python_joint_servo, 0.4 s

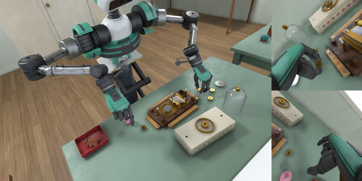R joints 113 74 -103 120 65 -63 52, 517 -270 149, 0 0 -100, 100 0 0, 54, tips 15 0 125, 15 94 125, 6 43 74, -10 40 66, -22 39 60. L joints 74 60 -80 112 45 -59 54, 537 188 31, 0 0 -100, -99 14 0, 16, tips 15 -30 124, 25 -61 126, 6 -62 125, -10 -40 63, -21 -39 57. Torso joints 219. Base. Camera 966 -426 674, -68 35 -64, 56 81 -16
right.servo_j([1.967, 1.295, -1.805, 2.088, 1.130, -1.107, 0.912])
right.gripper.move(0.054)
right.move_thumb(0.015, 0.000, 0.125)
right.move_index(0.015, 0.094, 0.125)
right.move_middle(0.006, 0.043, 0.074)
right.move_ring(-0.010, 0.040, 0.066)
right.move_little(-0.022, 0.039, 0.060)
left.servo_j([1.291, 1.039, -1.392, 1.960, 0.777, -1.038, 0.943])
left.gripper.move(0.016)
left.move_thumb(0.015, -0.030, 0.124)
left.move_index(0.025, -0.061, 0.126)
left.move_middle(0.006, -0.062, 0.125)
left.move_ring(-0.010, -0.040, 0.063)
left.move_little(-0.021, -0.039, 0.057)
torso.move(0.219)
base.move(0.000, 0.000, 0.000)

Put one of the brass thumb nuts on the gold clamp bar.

right.servo_j([1.968, 1.296, -1.804, 2.088, 1.131, -1.108, 0.911])
right.move_middle(0.006, 0.044, 0.073)
right.move_little(-0.021, 0.039, 0.059)
left.servo_j([1.406, 0.932, -1.337, 2.063, 0.786, -1.384, 1.208])
left.gripper.move(0.002)
left.move_thumb(0.016, -0.044, 0.120)
left.move_index(0.022, -0.052, 0.123)
left.move_middle(0.006, -0.056, 0.123)
left.move_ring(-0.010, -0.040, 0.059)
left.move_little(-0.021, -0.039, 0.054)
